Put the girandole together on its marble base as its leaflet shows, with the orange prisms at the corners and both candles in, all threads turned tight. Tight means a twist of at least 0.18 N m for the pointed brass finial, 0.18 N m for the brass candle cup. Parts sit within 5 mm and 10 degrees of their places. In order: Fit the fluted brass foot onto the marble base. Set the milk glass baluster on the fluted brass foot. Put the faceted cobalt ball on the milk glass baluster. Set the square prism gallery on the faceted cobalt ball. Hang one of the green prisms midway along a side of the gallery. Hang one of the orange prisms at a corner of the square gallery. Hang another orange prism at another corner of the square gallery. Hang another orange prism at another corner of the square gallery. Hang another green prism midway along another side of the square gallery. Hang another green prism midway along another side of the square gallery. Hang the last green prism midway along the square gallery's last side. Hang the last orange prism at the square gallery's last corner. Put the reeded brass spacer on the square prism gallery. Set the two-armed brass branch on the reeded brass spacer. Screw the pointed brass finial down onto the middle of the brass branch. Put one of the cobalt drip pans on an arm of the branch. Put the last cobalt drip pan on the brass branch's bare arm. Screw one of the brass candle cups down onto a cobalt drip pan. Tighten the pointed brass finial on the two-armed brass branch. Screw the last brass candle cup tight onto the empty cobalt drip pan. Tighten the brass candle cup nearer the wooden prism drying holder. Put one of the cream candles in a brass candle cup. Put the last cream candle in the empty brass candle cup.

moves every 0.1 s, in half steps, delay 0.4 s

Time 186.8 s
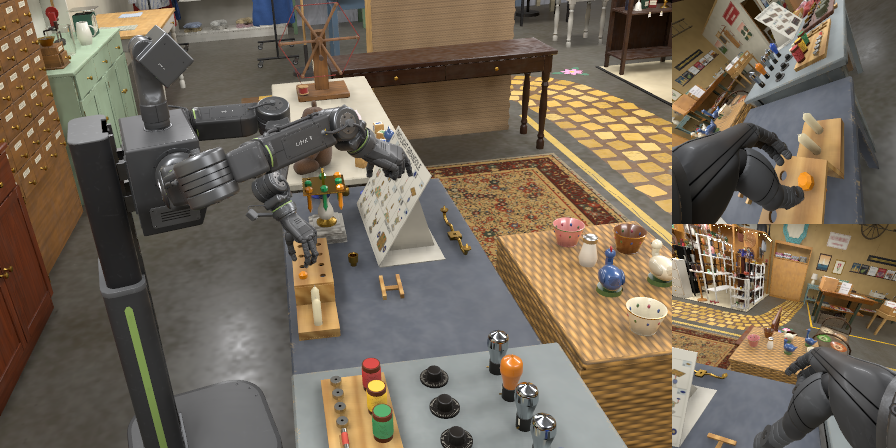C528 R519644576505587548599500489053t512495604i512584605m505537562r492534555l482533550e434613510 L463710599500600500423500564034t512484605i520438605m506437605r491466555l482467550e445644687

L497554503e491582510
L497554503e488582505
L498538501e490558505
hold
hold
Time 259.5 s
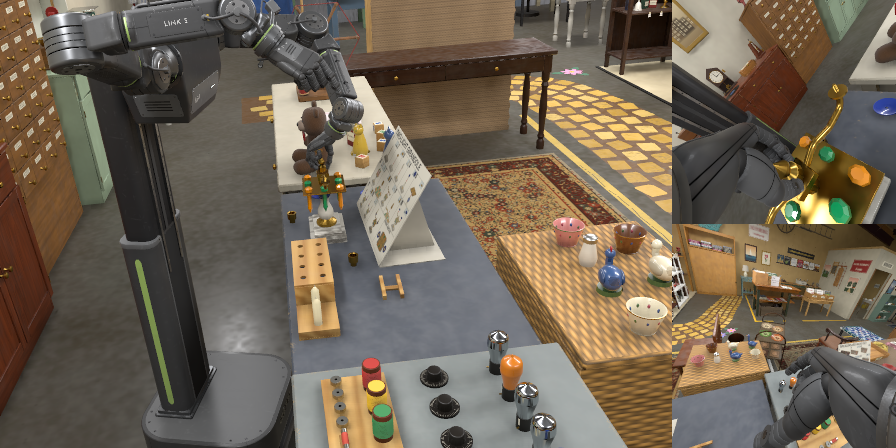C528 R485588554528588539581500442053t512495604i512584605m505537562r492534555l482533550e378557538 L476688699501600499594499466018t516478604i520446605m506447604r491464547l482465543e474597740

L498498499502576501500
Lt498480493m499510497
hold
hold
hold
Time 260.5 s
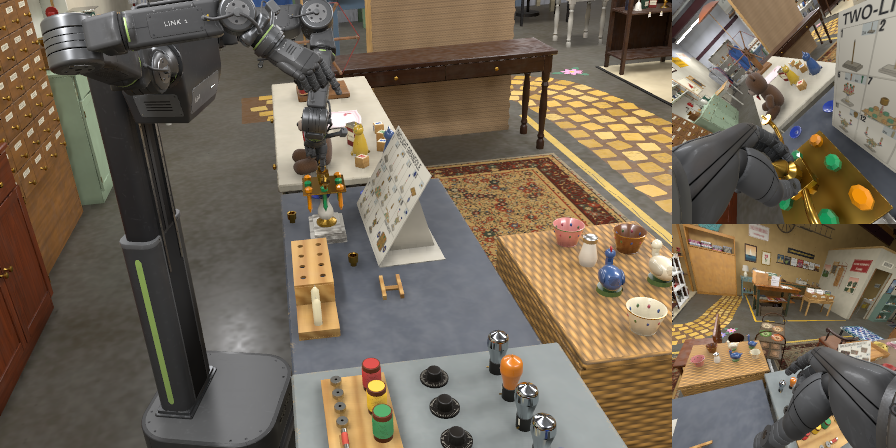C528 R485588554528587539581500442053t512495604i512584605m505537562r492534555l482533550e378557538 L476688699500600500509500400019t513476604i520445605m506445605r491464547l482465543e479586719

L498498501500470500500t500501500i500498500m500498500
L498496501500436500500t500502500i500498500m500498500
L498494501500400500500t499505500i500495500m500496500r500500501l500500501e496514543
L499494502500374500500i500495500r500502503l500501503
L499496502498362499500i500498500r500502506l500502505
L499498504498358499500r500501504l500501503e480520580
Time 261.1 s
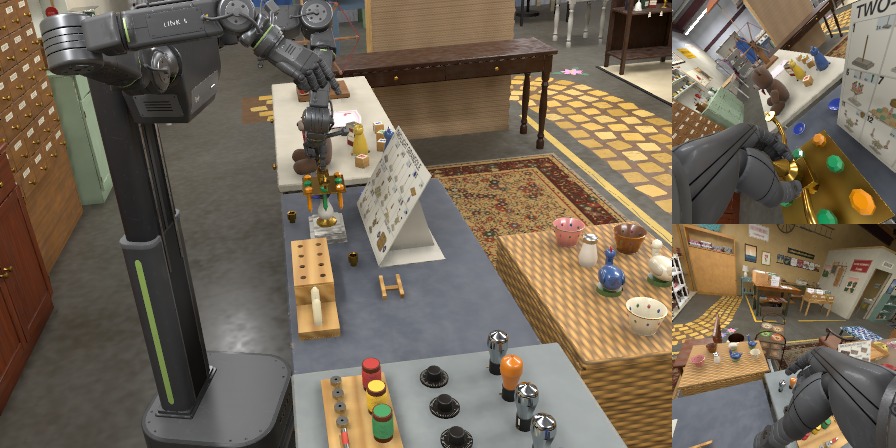C528 R485588553528587539581500442053t512495604i512584605m505537562r492534555l482533550e378557538 L476688699500600500520500402024t514478604i520442605m506442605r491464547l482465543e479586720

L499498504498356499500
L499498502498356501500r500500502l501500501e464528600
L499500502498356501500e448540618
L499500504499356502500e433550626
L499498504499356502500r500500502l500500501
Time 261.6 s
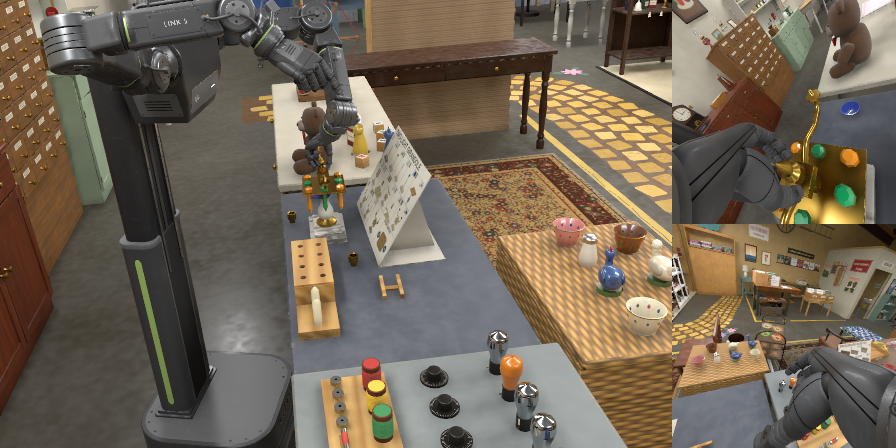C528 R485588553528587539581500442053t512495604i512584605m505537562r492534555l482533550e378557538 L476687699501600500587499452032t513483604i520438605m506438605r491466552l481467547e477590731

L500498506500354500500l500500501
L499498504498354499500l500500501e425500599
L499498504498354499500m499500500l500500501e421498591
L498496501496360499500e419500582
L498498501496374499500e426506568
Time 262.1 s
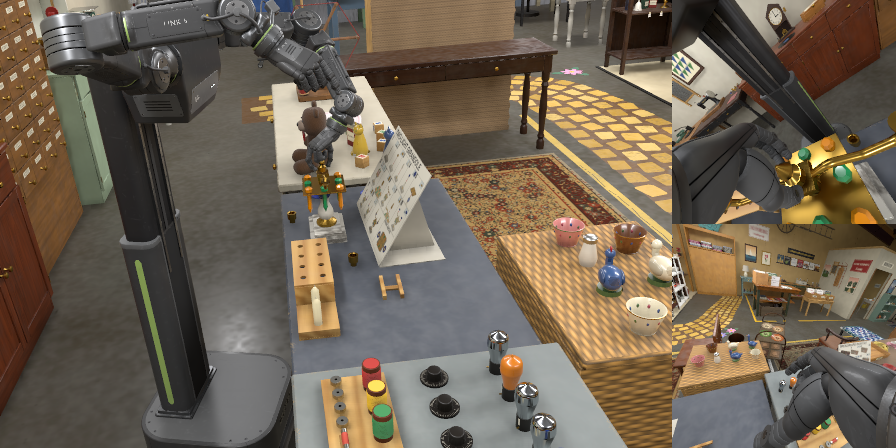C528 R485588554528587539581500442053t512495604i512584605m505537562r492534555l482533550e378557538 L476687699500600501593500537032t513483604i520438605m506438605r491466554l482467548e467597753

L498496501496390499500l501500501e442502549
L498496499496402499500e449508539
L495496496496406499500e446522536
L493496494496408499500e436546533
L495494494497408497500e438552527
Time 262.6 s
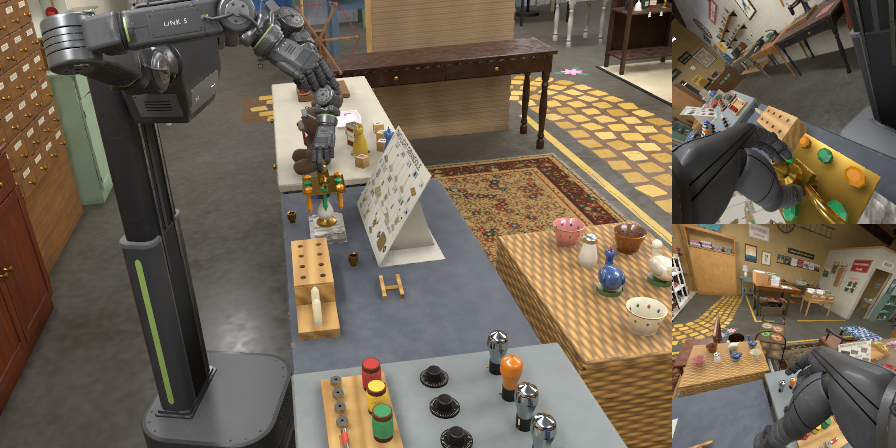C528 R485588554528587539581500442053t512495604i512584605m505537562r492534555l482533550e378557538 L476688700500600502514498599032t513483604i520438605m505438605r491466555l482467549e453598770

L500498500497406497500
L504500501497406495500
L504500499497428495500
L504500499497456495500
hold
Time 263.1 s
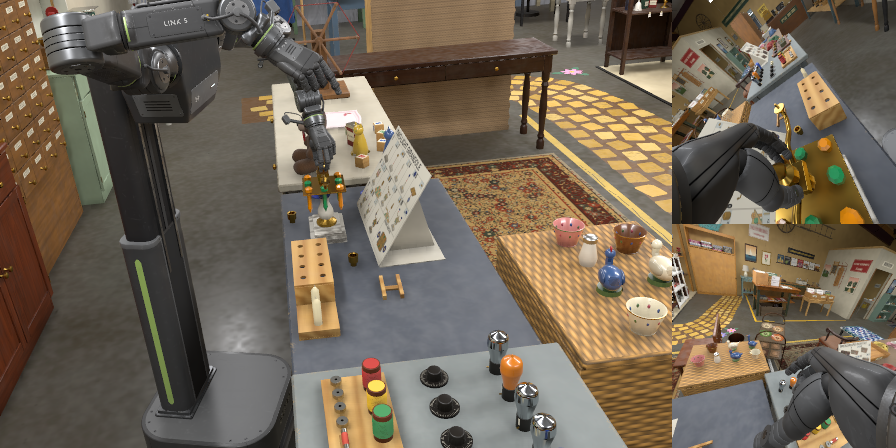C528 R485588554528587539581500442053t512495604i512584605m505537562r492534555l482533550e378557538 L475688699498600502453498588032t513483604i520438605m505438605r491466555l482467550e441603777

hold
hold
L498498501
Lt500499500i500501500m500502500
Lt500495500i500505500m500505500
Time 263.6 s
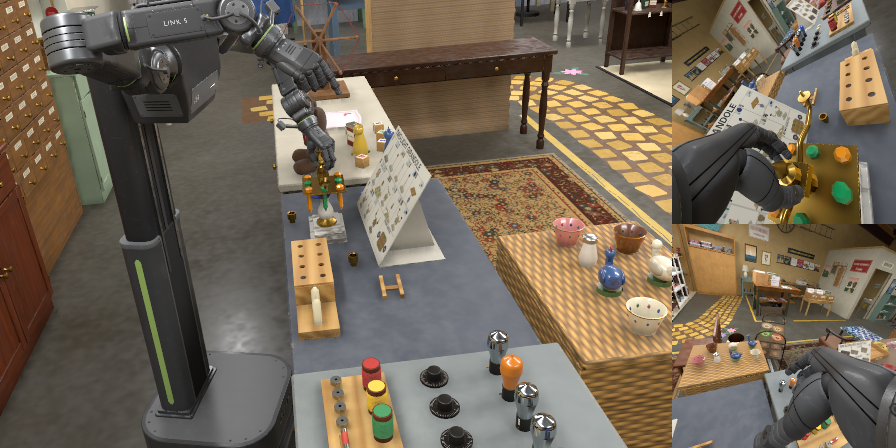C528 R485588554528587539581500442053t512495604i512584605m505537562r492534555l482533550e378557538 L476688699500600500423500564032t513483604i520438605m505438605r491466555l482467550e436610778

Lm500505500
Lt500496500i500505500m500505500
Lt500496500i500505500m500505500
Lt500501500i500503500m500501500
Lt500491498i499503499m500505498r500500499l500500499
Lt502479493i498508497m500510495r500500497l500500498
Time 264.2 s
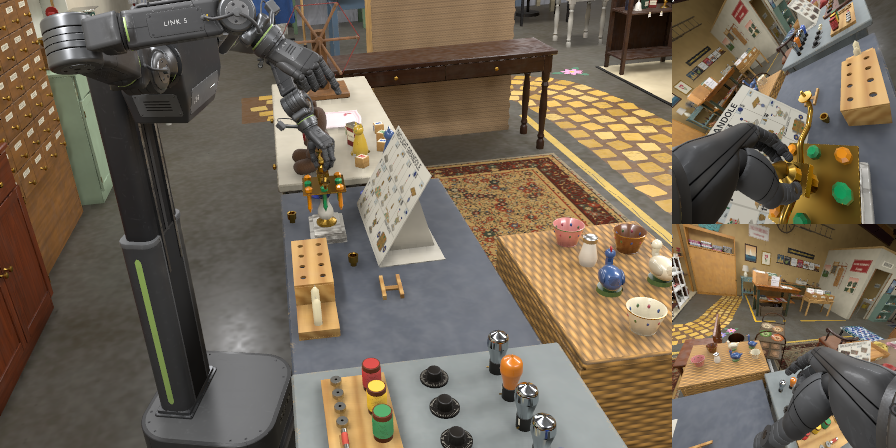C528 R485588554528587539581500442053t512495604i512584605m505537562r492534555l482533550e378557538 L476688699500600500423500564023t513479604i520443605m505443606r491466555l482467550e436610778

Lt503470488i498513495m500515493
Lt503472488l500500498
Lt502477492i498511497m499513495r500500498l501500498
L498500499500518500500t502481494i498509498m499511496r500500498
L498500501500540500500r500500498l501500498
L498500501500562500500t502482494i499508497m500510496r500500498l500500498
L498500501500578500500t501482494r500500498
L498500499500586500500t501481494i498509497m500511496r500500498l500500498e548452485
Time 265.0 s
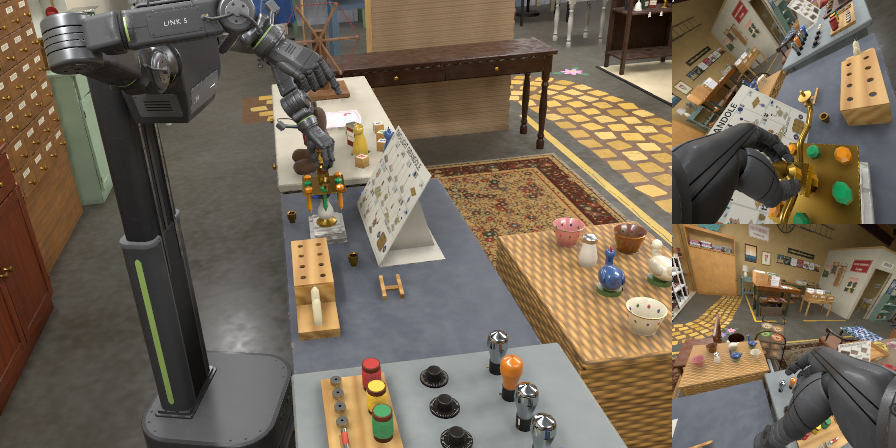C528 R485588554528587539581500442053t512495604i512584605m505537562r492534555l482533550e378557538 L476688699500600500423500564018t513476604i520446605m505445605r492466552l482467547e436610778

L498500499498590499500t501478492i498510497m500513495r500499498
L501498502499590498500t502476490i498511496m501514494l500499499
L501498502499590498500t503475490e539494474
L500498500498594499500r500499499
L499498498498612501500t501476491i498512496l500499499
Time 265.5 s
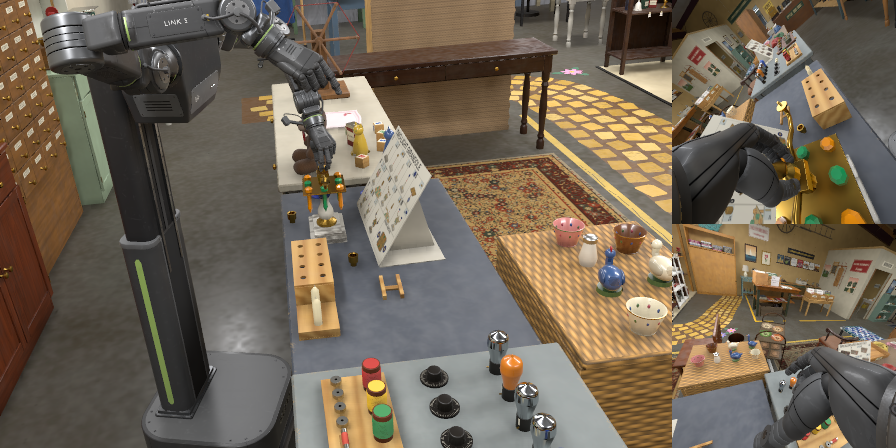C528 R485588554528587539581500442053t512495604i512584605m505537562r492534555l482533550e378557538 L476688699499600501460499592018t513476604i520447605m504445605r492466549l482467544e440604778

L499498498497632503500
L499498498497648503500
L497498497499654502500t501477491i498510497m499513495e583516410
L497498497499658502500e587504398
L497498497499658502500t500478492m499512495e593476384
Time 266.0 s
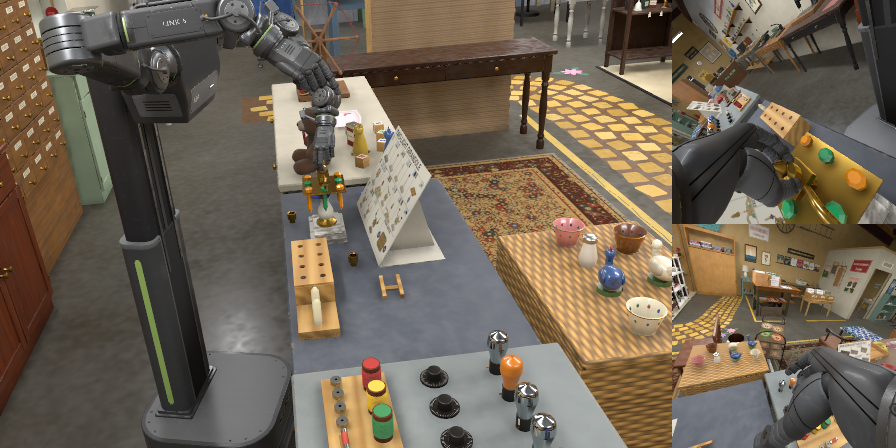C528 R485588554528587539581500442053t512495604i512584605m505537562r492534555l482533550e378557538 L476688700501600501525498597018t514476604i521446605m506445605r492464548l482465543e449602772

L497498497502658501500i498509497m500511496e590458374
L496498499504658501500t498478492m500510496e580446370
L496498499504658499500t497479492e570440364
L496498499504658499500m500509496e553444378
L496498499504660499500e537452388
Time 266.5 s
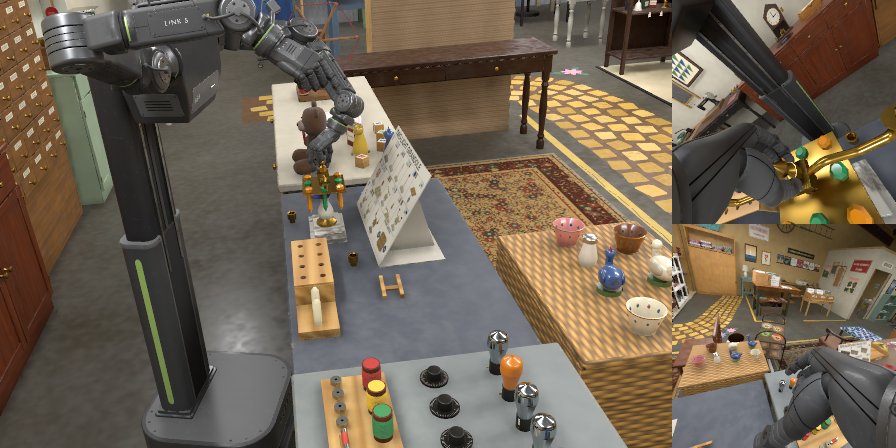C528 R485588554528588539581500442053t512495604i512584605m505537562r492534555l482533550e378557538 L476688700501600499597500526018t515477604i521447605m505446605r492464547l482465543e464604757

L496498499504656501500e530448392
R496498501 L496498499504642501500t497478492m499511496
L496498501502620501500e512462431
L496498501502582501500t497477491i497511496m500512495
hold
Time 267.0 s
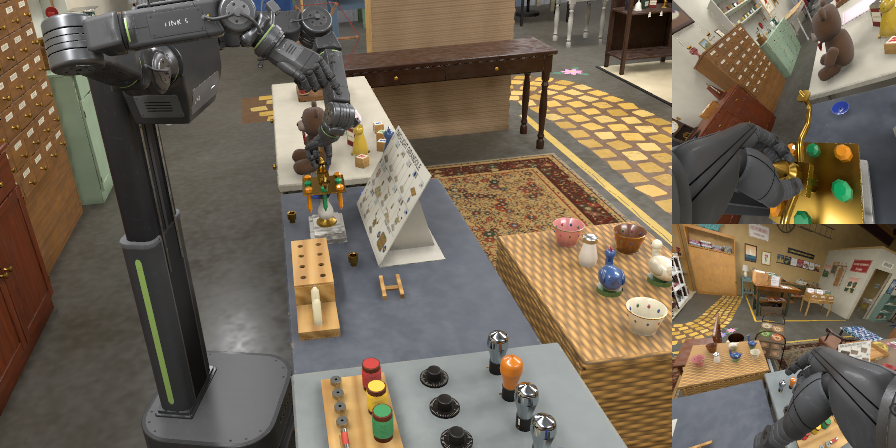C528 R485588554528588539581500442053t512495604i512584605m505537562r492534555l482533550e378558538 L476688700501600499576498435018t515476604i521446605m505446605r492464547l482465543e477593733

hold
L494498500501508498500
hold
Lt497478492i498511497m499512495
hold
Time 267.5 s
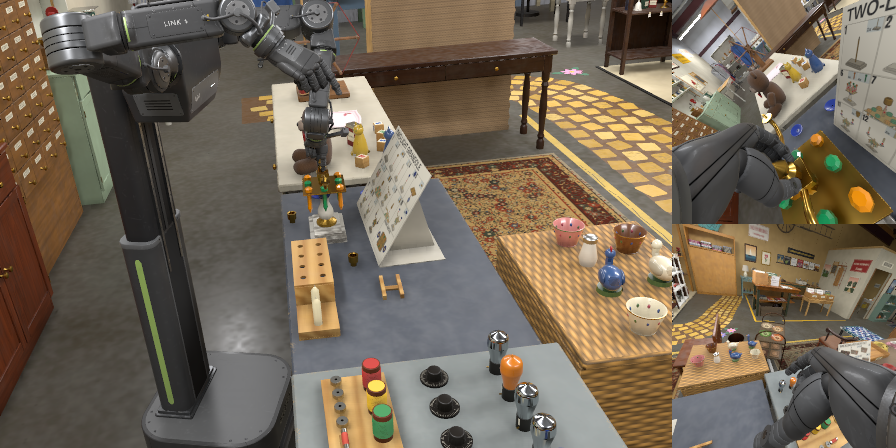C528 R485588553528587539581500442053t512495604i512584605m505537562r492534555l482533550e378557538 L476688699500600500512500401018t514476604i521446605m505445605r492464547l482465543e479586721

Lt498483495i498508498m500509497
L496500501500496500500t499494499i499503499m500503499
L496500501500492500500t500501500i500499500m501500500
L496500501500486500500t500501500m500499500
L496500501500474500500t500502500i500498500m500498500
L498496501500440500500t500502499i500498499m500498499
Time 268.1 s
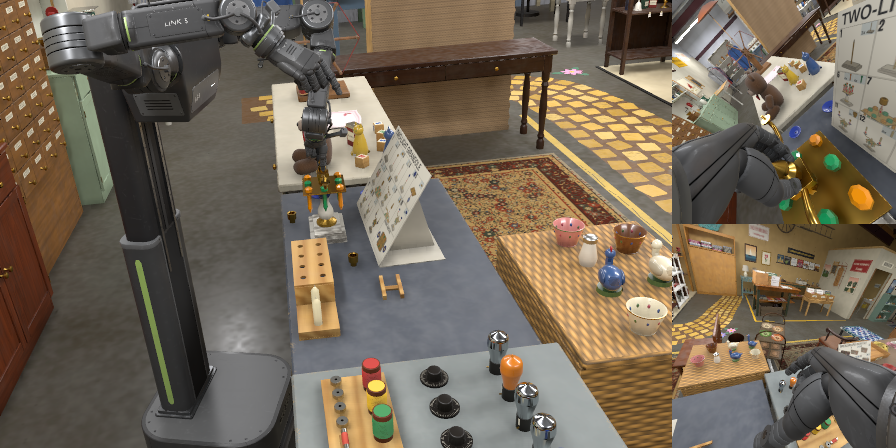C528 R485588553528587539581500442053t512495604i512584605m505537562r492534555l482533550e378557538 L476688699500600500509500400018t514476604i521446605m505445606r492464547l482465543e479586720

L498494501501402498500t499505499i499495499m500495499r500500501l500501501
L497494503498376499500t499504500i499495500m500496500r500501504e492520556
L499496504498362499500r500501503l500501504
L499498502498358499500t499501501i500499501r500501506
L499496502500356500500r500501504e476520581
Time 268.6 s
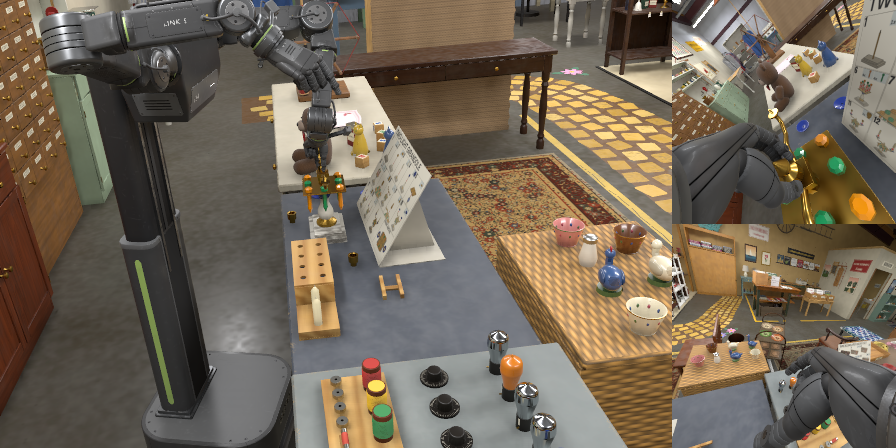C528 R485588553528587539581500442053t512495604i512584605m505537562r492534555l482533550e378557538 L476688699500600500530500405024t515479604i521442605m505442605r492464547l482465543e479587722

L499498502499356502500i500501500r500501504l501501503
L499498502499356502500t499500500e451536609
L499500504500356500500
L499500504500356500500l500500501e426540622
L500500506498356499500l500500501
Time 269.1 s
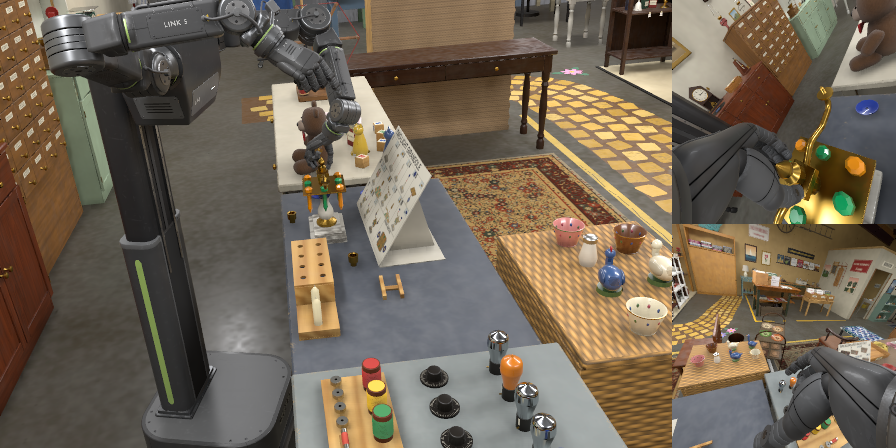C528 R485588554528587539581500442053t512495604i512584605m505537562r492534555l482533550e378558539 L476687699501600500595499468032t513483605i520438606m505438605r492466554l482466547e476592735

L501498504498354499500l500500501
L501498504498354499500
L497498503498358499500
L498498501498374499500e433496564
L498496501496392499500
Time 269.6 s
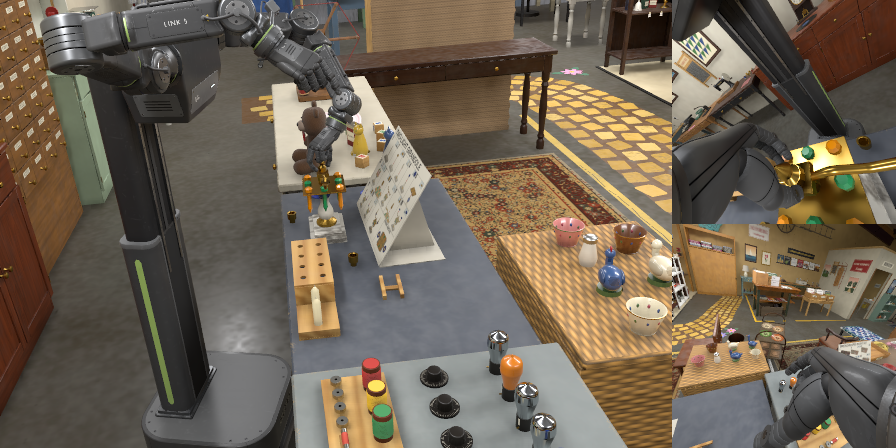C528 R485588554528587539581500442053t512495604i512584605m505537562r492534555l482533550e378557538 L476688699500600501579499561032t513483605i520439605m505438605r492467555l482467549e465598756

L496496499496404499500e459496534
L495496496496412499500e455512532
L493496494494414498500
L495496494496414499500e436554531
L498496499497412497500
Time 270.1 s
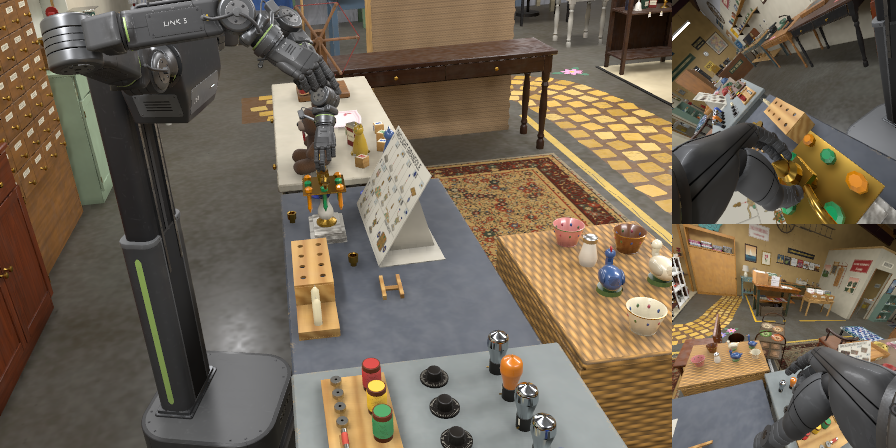C528 R485588554528587539581500442053t512495604i512584605m505537562r492534555l482533550e378557538 L476688700500600502503498600032t512483605i520439605m505438605r492467555l482467550e451597771

L501500502499408498500
L503502503499416496500
L504502501497442495500
L502500499497468495500
hold
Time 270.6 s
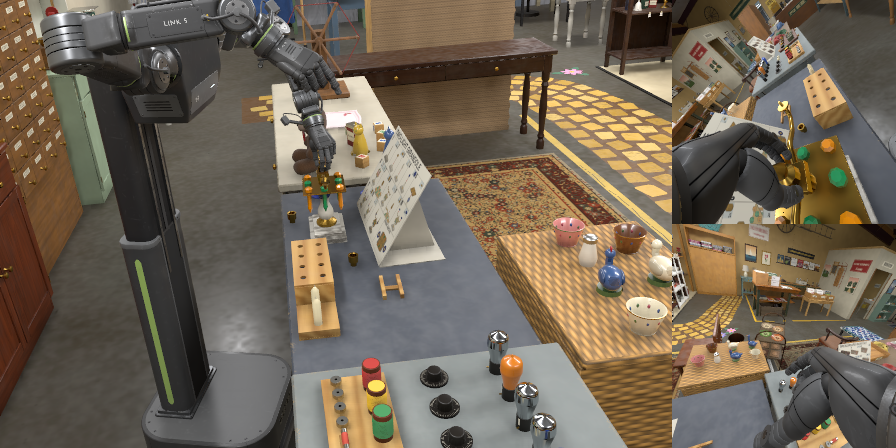C528 R485588554528587539581500442053t512495604i512584605m505537562r492534555l482533550e378557538 L475688700498600501447498585032t512483605i520439605m505438605r492467555l482467550e441604777

hold
hold
hold
Lt500495500i500505500m500505500
hold
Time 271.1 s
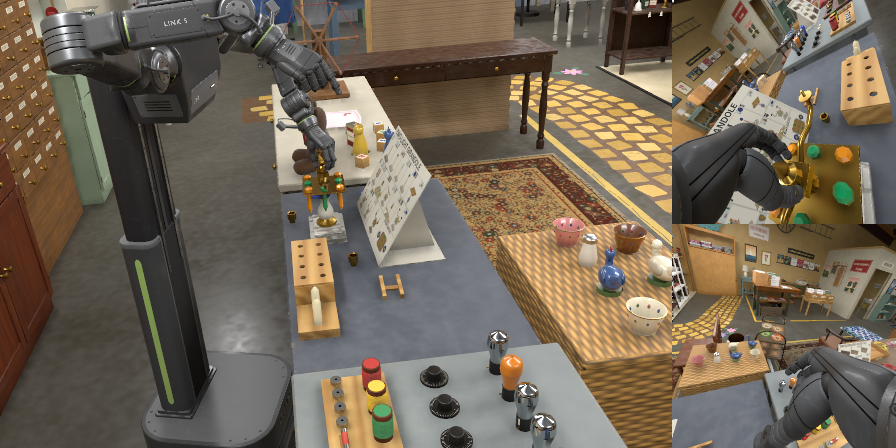C528 R485588554528587539581500442053t512495604i512584605m505537562r492534555l482533550e378557538 L476688699500600500423500564032t512483605i520439605m505438605r492467555l482467550e437609778

Lt500495500i500505500m500506500
Lt500495500i500505500m500506500
Lt500497499i499501499m500502499
Lt501485496i499506498m500507497r500499499l500500499
Lt503475490i498511496m499511494r500500497l500500498
Lt503471488i498514496m499514494l501500498
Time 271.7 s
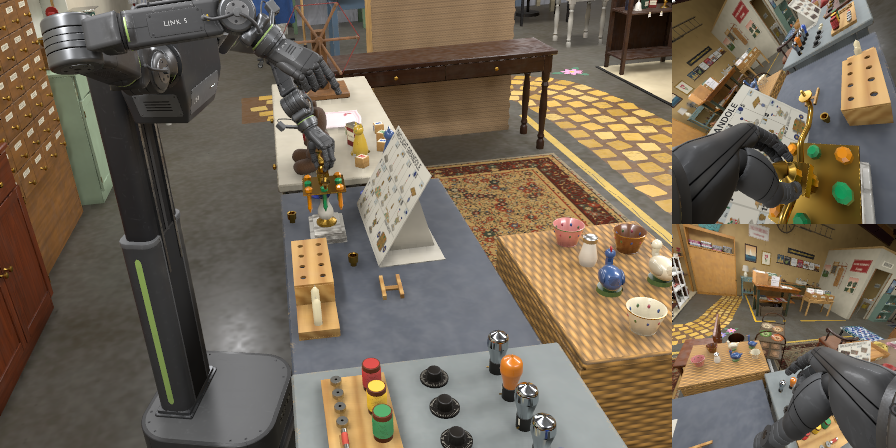C528 R485588554528587539581500442053t512495604i512584605m505537562r492534555l482533550e378557538 L476688699500600500423500563024t513479605i520443605m505443605r492467555l482467550e437610778

L498498501l501500498
Lt502480493i499510497m500511496r500500498l501500498
L499498502500508500500t501481493m500510496r500500498l500500498
L499500502500528500500t501482494i499509497r500500498l500500498
L498500501502552501500t501483495i498508498m500509497r500500498l500500498
L498500501500572500500t501481493i498509497m500510496r500500498
L498500501499584502500t501479493i498510497m500511496r500499498l500499498
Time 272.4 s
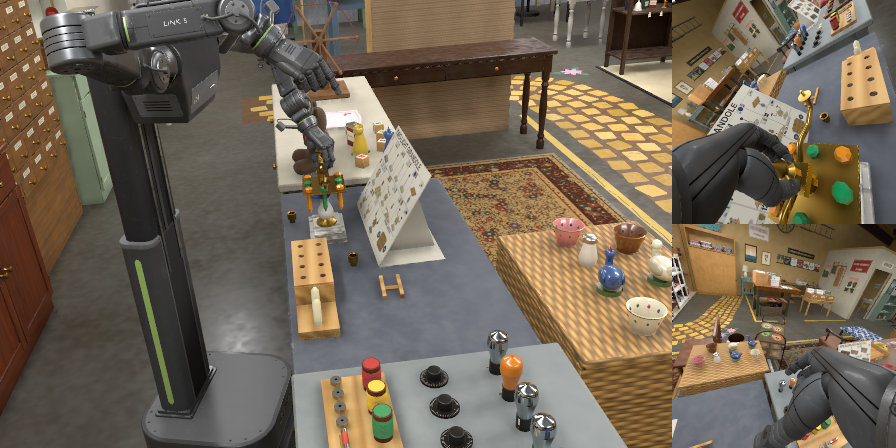C528 R485588554528587539581500442053t512495604i512584605m505537562r492534555l482533550e378557538 L476688700500600500423500563018t513476604i520446605m505445605r492467552l483467547e437610778

L498498501498588501500t501478492i498511497m500512495
L501498502498588499500t502477491i498512496m500513494
L502498501499588498500t503476491r499499499l500499499e543484475
L502498501499588498500t503477491
L500498500498600499500
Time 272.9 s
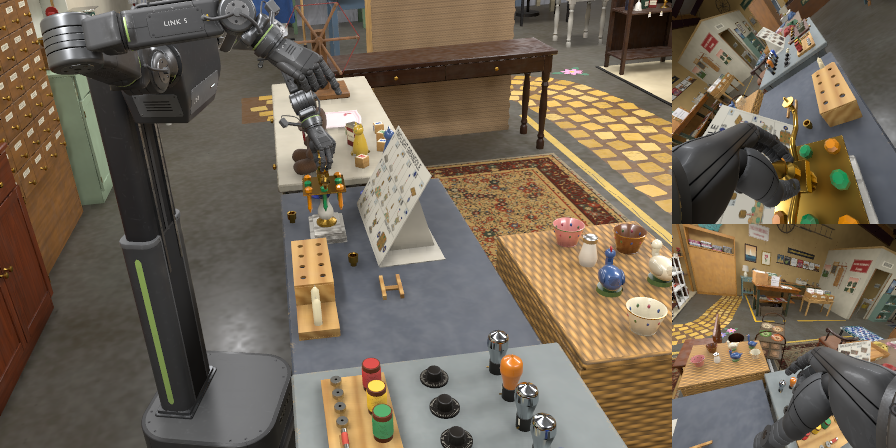C528 R485588554528587539581500442053t512495604i512584605m505537562r492534555l482533550e378557538 L476689700499600501449499586018t512476604i520446605m504444605r492467549l482467544e439605778

L500498500498620501500
L499498498498638501500
L499498498498650501500t500477491m501512495r500499499l500499500
L497498497499656502500e582514407
L497498497501658502500e588498393
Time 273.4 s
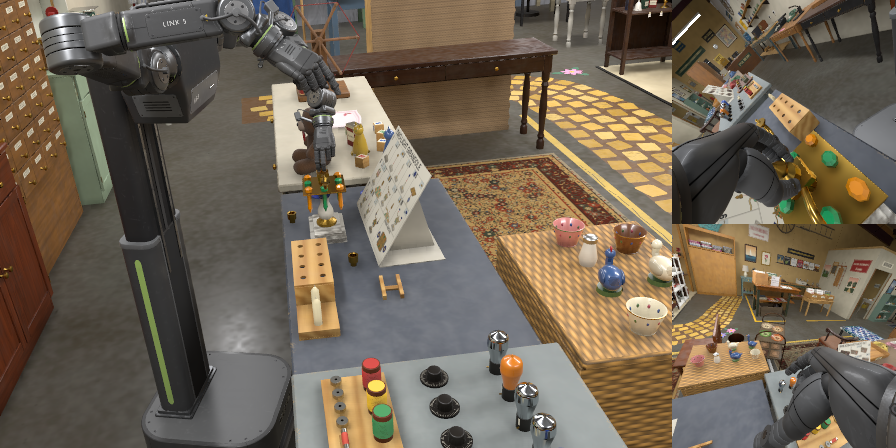C528 R485588553528587539581500442053t512495604i512584605m505537562r492534555l482533550e378557538 L476688700501600501501499600018t513476604i520446605m504445605r491465548l482466543e448602773

L497498497501658502500e595466378
L497498497502658501500i499510497m499511496e592446365
L497498497504658501500e580436363
L496498499504658499500e561444372
L496498499504658499500t498477491m500509496e545454382
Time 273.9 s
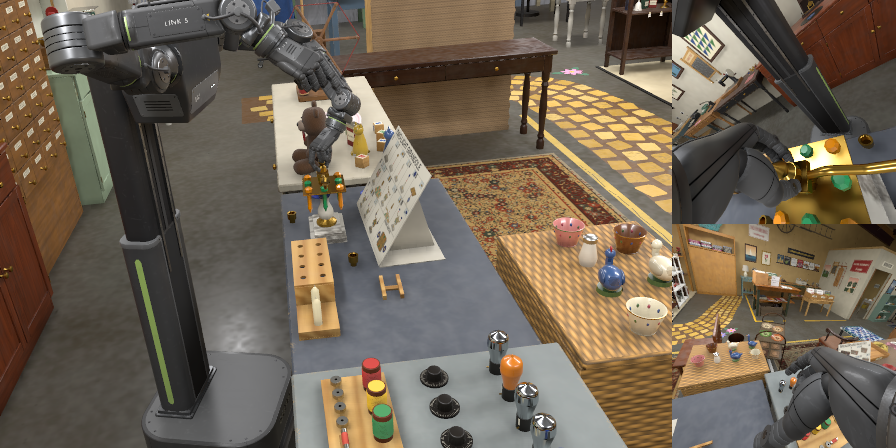C528 R485588554528588539581500442053t512495604i512584605m505537562r492534555l482533550e378557538 L476689700501600499582499557018t513476604i520446605m506445605r491464547l482465543e461606759

L496498499504658499500e535448389
L496498501504652501500e526450399
L496498501504636501500
L494498500502606501500
L494498500502566501500
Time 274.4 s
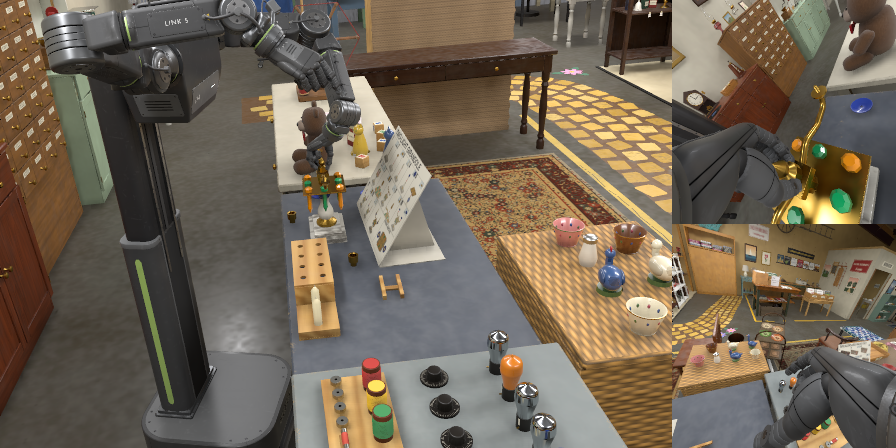C528 R485588554528588539581500442053t512495604i512584605m505537562r492534555l482533550e378557538 L476689700501600499584499445018t514477604i521446605m505446605r491464547l482465543e476595736

hold
hold
hold
hold
L494498500501498498500t498483494i498509497m500509497
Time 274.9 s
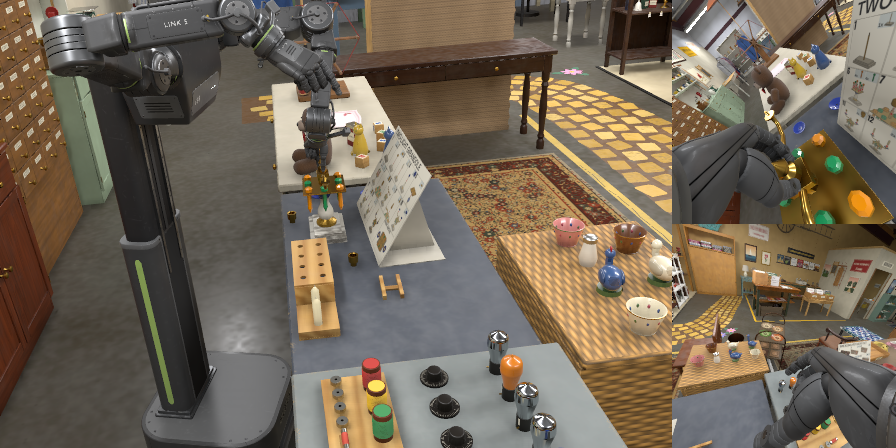C528 R485588553528587539581500442053t512495604i512584605m505537562r492534555l482533550e378558538 L476689699500600500515500401018t513476604i521446605m505445605r491464547l482465543e479588722

L493498502499494498500t499493498i499503499m500503499
L493498502498486499500t500501500i500499500m500499500
L496498501500472500500t500501500i500499500
L496496501500438500500t500501500i500498500m500498500
L498494501500402500500t500501500i500498500m500498500e496514536
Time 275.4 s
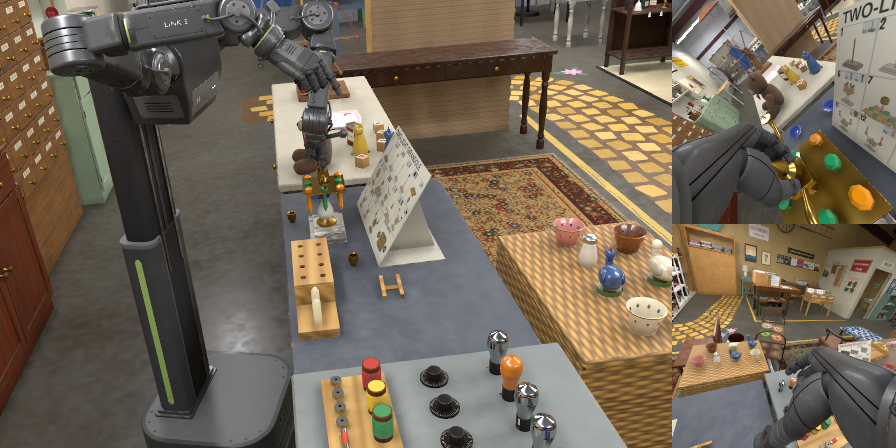C528 R485588553528587539581500442053t512495604i512584605m505537562r492534555l482533550e378558538 L476689699500600500510500400018t513476604i521446605m506445605r491464547l482465543e479587721

L499494502500376500500t500505500i500495500m500495500r500500501l500500501
L499496502500364500500t499505500i499495500m500496500r500500503l500501503
L499498502500358500500i499497500r500501503l501503503e480524575
L499498502498356499500i499499500r500502505l500501503
L499500502498356499500t499500500r500501504l501502503
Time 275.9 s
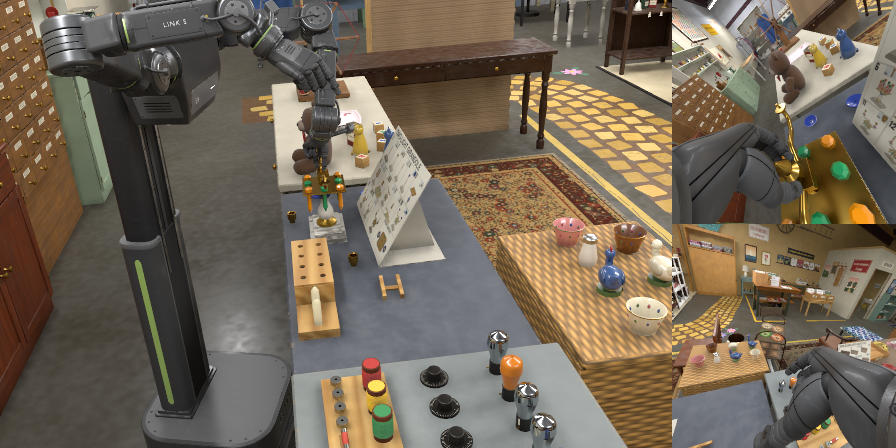C528 R485588553528587539581500442053t512495604i512584605m505537562r492534555l482533550e378558538 L476688699500600500545500411025t514479604i521442605m506442605r491464547l482465543e479589724

L499500502498356499500r500500503
L499500504500356500500r500500502l501501502e441532616
L499500504499356502500r500500502
L498500506499356502500l500500501
L501498504498354499500l500500501
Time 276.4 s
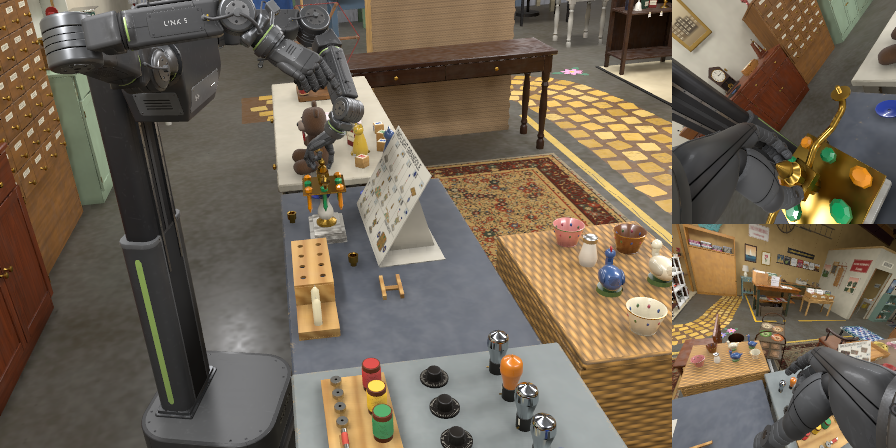C528 R485588553528587539581500442053t512495604i512584605m505537562r492534555l482533550e378557538 L476688699501600500599499487033t513483604i520438605m506438605r492466553l482467547e475593739

L499498504498354499500r500500501
L499496504498358499500e419502584
L497498503498374499500
L498496501496390499500e443498550
L496498499496404499500e456502535
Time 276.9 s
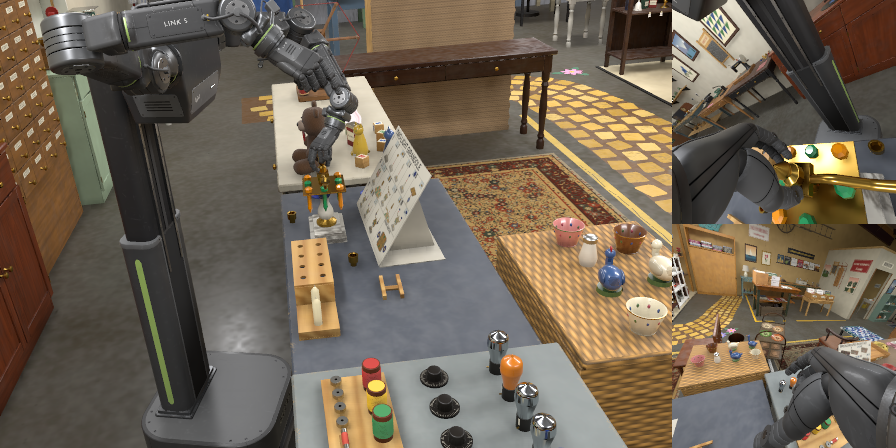C528 R485588554528587539581500442053t512495604i512584605m505537562r492534555l482533550e378557538 L476688699500600501565499576032t512483604i520438605m506438605r492466555l482468549e462598760

L495496496496412499500e450518535
L493496494494416498500
L495496496496414499500e434554533
L498498499497412497500
L501500502499408496500
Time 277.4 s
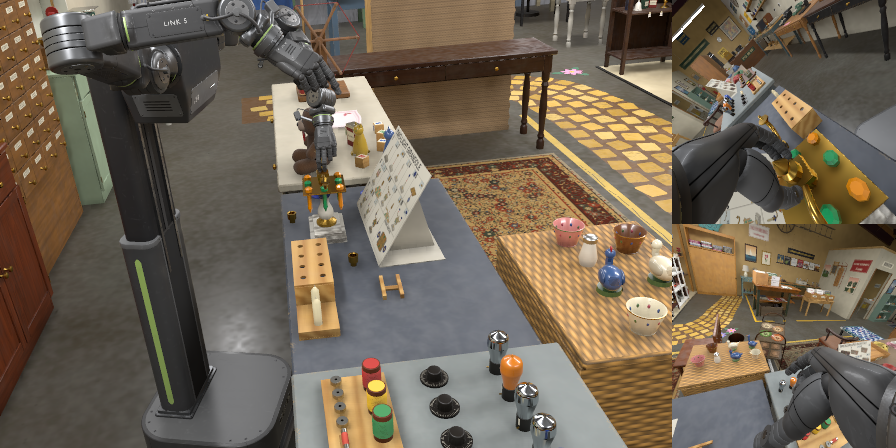C528 R485588554528587539581500442053t512495604i512584605m505537562r492534555l482533550e378557538 L476688700500600502490498599032t512483604i520438605m506438605r492466556l482468550e450597773

L503502503499416496500
L504500501497442495500
hold
hold
hold
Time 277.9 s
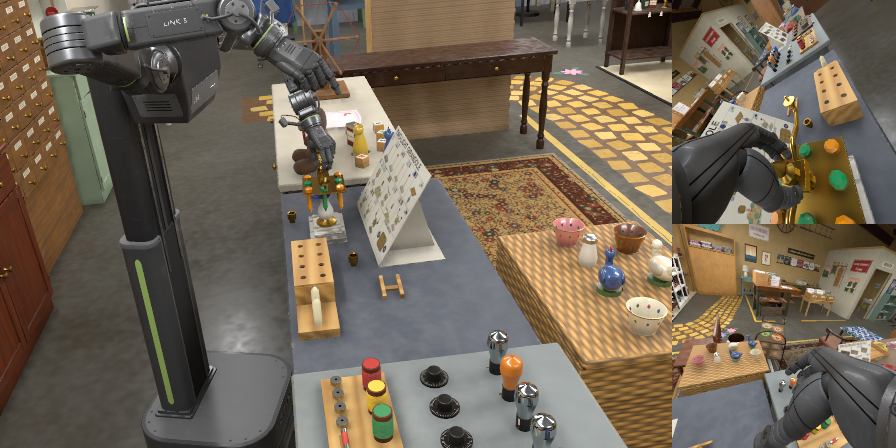C528 R485588554528587539581500442053t512495604i512584605m505537562r492534555l482533550e378557538 L475688700498600501441498581032t512483604i520438605m506438605r492466556l482468550e439606778

hold
hold
Lt500496500i500505500m500504500
Lt500490500m500505500
Lt500496500i500505500m500505500
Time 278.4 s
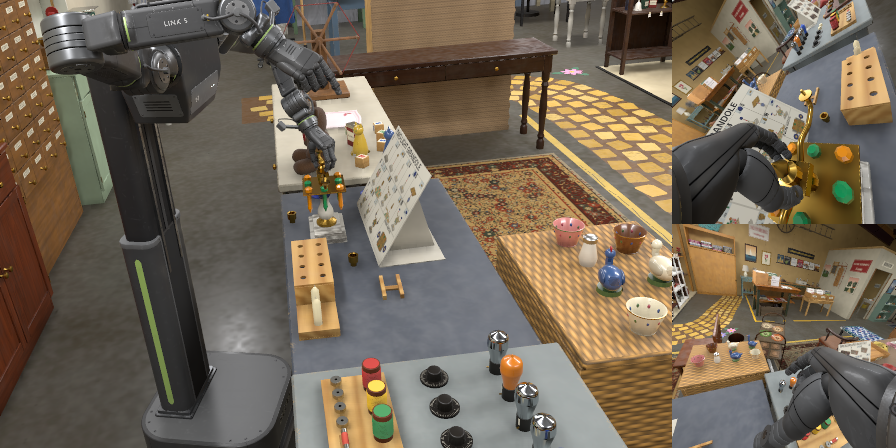C528 R485588554528587539581500442053t512495604i512584605m505537562r492534555l482533550e378557538 L476688700500600500423500564032t512483604i520438605m506438605r492466556l482468550e436610778

Lt500496500i500506500m500505500
Lt500502500m500505500
Lt501490498i499504499m499504499r500500499l500499500
Lt503478493i498509497m499508496r500500497l500499499
Lt504469488i497513495m499512494l501500498
Lt503472488i498513495l501500498
Lt503473489i498514495m500513494r500500498l501500498
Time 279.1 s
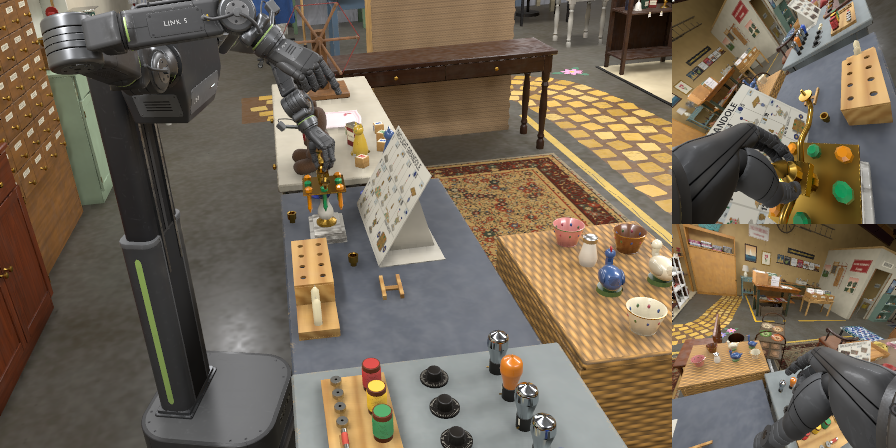C528 R485588554528587539581500442053t512495604i512584605m505537562r492534555l482533550e378557538 L476688700500600500423500564022t512479605i521445606m506444606r492466555l482468550e436610778

L500498500500508500500t502481494i499510497m500509497r500500498l500500498
L500498500500528500500t501482494r500500498l500500498
L498500499500552500500t501483494i498509497m500508497r500500498l500500498
L498500499500572500500r500500498
L498500499500582500500t501485495i498508498r500500498l500499498
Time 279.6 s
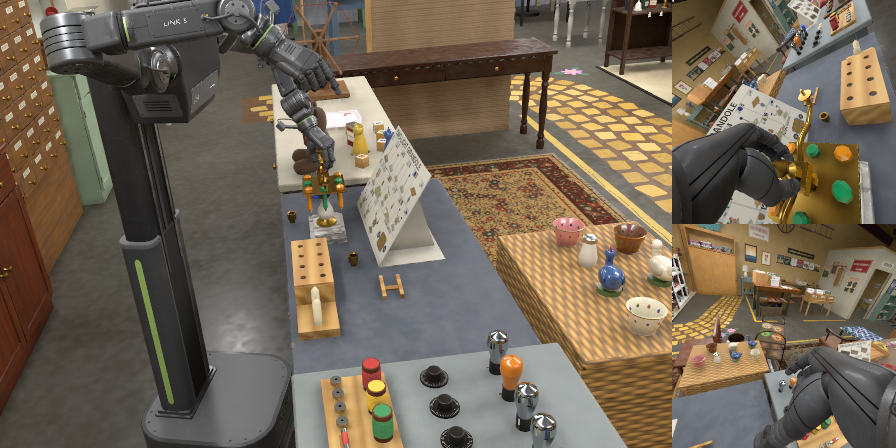C528 R485588554528587539581500442053t512495604i512584605m505537562r492534555l482533550e378557538 L476689700500600500423500564018t513476604i520445605m505445605r492466552l483467547e436610778

L500500500498588499500t502481494i499510497m500509496r500499498e557450477
L502498501499588498500t503477492i498512497m500511496
L504498501499588498500t504474490i498512496m500513495l500499499e543484475
L502498501501588498500r499499499
L501498498498600499500t502475490
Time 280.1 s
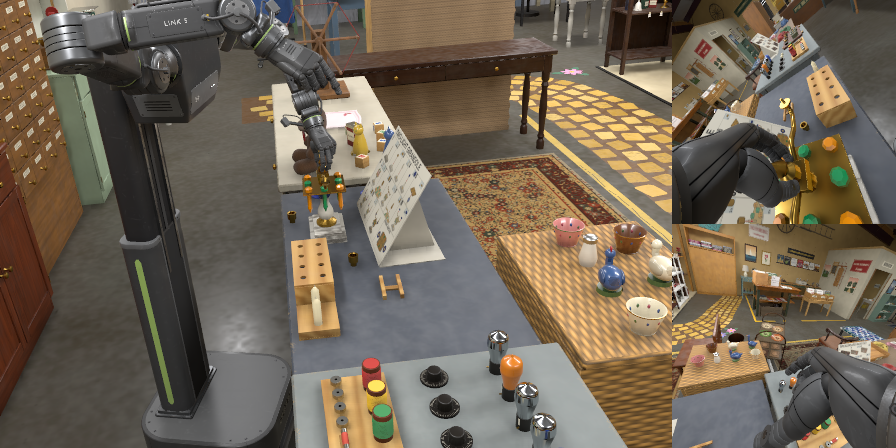C528 R485588554528587539581500442053t512495604i512584605m505537562r492534555l482533550e378557538 L476689700499600501454499589019t511476604i520445605m505445605r492466549l482467544e439605778

L499498498498620501500t501476491m499512496
L499500498497640503500
L497498497497652503500t500478492i498512496m500511496r500499499
L497498497499656502500e582514406
L495498494499658502500t500479493i499511497m500510496e591490391
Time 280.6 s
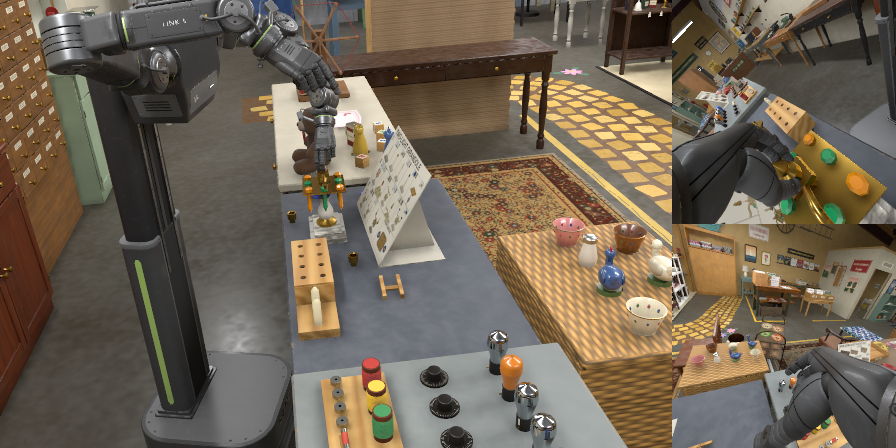C528 R484588553528587539581500442053t512495604i512584605m505537562r492534555l482533550e378557538 L476689700501600502515498599018t513476604i520445605m505445605r491465547l482465543e448602773

L495498496502658501500t500480493i499510497m500509496e595462378
L495498496502658501500t499480493e589448368
L496498499504658501500i498509497m500507497e574446370
L496498501504658499500e560444374
L496498501504658499500e547450378
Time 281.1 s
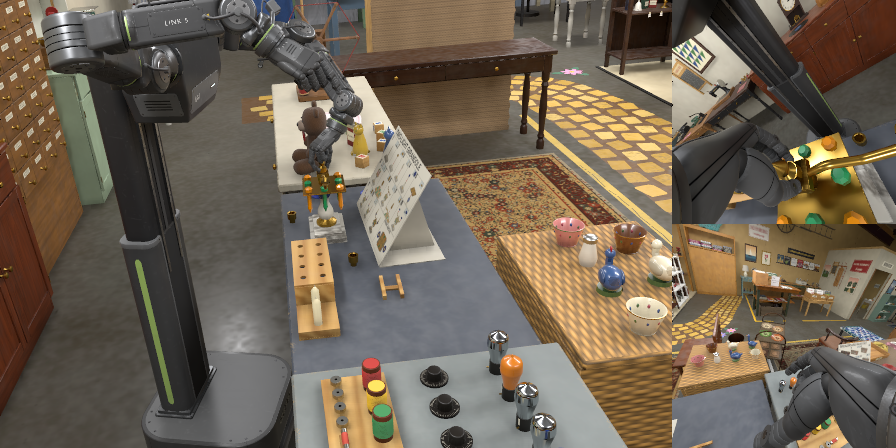C528 R485588554528588539581500442053t512495604i512584605m505537562r492534555l482533550e378557538 L476689700501600499592500538018t513477605i521446605m505446605r491464547l482465543e461606759

L496498501504660499500t499479492e536444387
L496498501504652501500
L496498501504636501500t499478492i498511497m500509497e516460424
L495498503502606501500t499477492i497512496m500510496
L495498503502566501500i497513496
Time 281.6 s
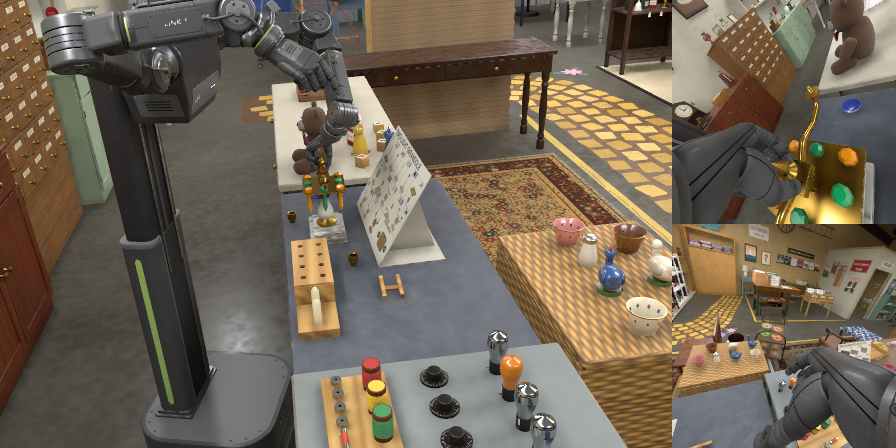C528 R485588554528588539581500442053t512495604i512584605m505537562r492534555l482533550e378557538 L476689699501600499577499437019t513477604i521445605m505446605r491464547l482465543e476595735

hold
L496498501501514498500t499478492i498512496
hold
Lt499480493m500509497
hold
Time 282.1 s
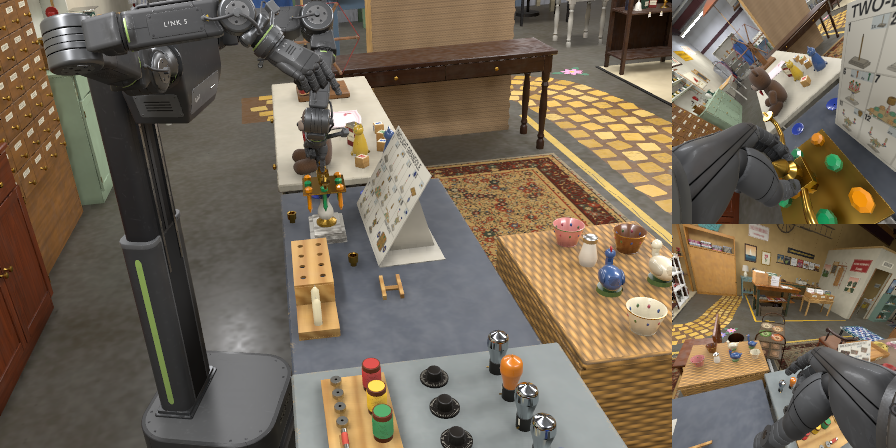C528 R485588553528587539581500442053t512495604i512584605m505537562r492534555l482533550e378557538 L476689699500600500513500401019t513476604i520445605m506445605r491464547l482465543e479588722

L496500501500498500500t499489497i499506498m500505498
L496500501500496500500t500499500i500501500m500501500
L496500501500490500500t500501500i500499500m500499500
L496500501500482500500t500501500i500498500m500499500
L498498501498460499500t500502500i499498500m500498500
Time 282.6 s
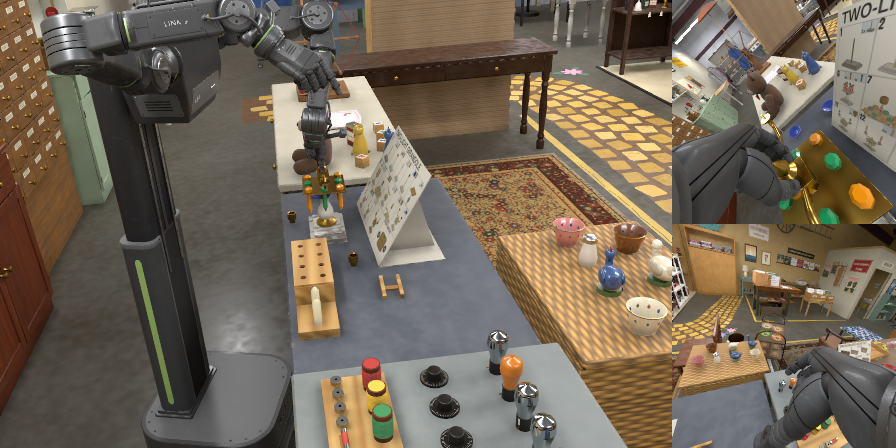C528 R485588553528587539581500442053t512495604i512584605m505537562r492534555l482533550e378557538 L476689699500600500509500400019t512476604i520445605m506445605r491464547l482465543e479587721

L499494502499424498500t500502500i499498500m500497500
L499494502501392498500t500505500i499495500m500495500r500500501l500501502e492516548
L499494502500370500500i500496500r500502505l500502505
L499496502500362500500i500498500r500501504l500501503e485522564
L499498502498358501500
